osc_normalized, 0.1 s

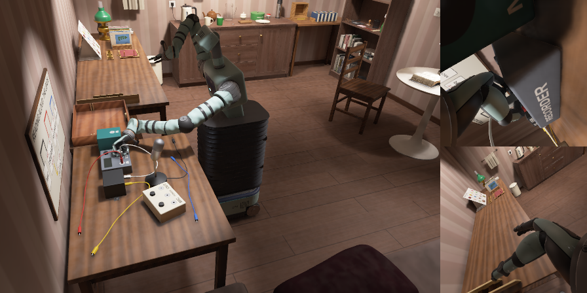R 424 -361 296, 87 -33 -36, -46 -80 -39, 81, tips 13 -10 103, 18 89 104, 3 90 105. L 718 346 61, 0 94 -33, -100 -1 -4, 6, tips 15 -26 91, 16 -50 92, 5 -38 53. Base. Camera 720 1730 998, -30 -78 -55, -94 33 4

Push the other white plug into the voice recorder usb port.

[0.000, 0.000, 0.000, 0.000, 0.000, 0.000, -0.82, 0.000, 0.000, 0.000, -0.013, 0.000, 0.000, 0.000, -0.169, -0.069, 0.000, 0.000, 0.000, 0.000, 0.000, 0.000, 1.00, 0.000, 0.000, 0.000, 0.000, 0.000, 0.000, 0.000, 0.000, 0.000, 0.000, 0.000, 0.000]
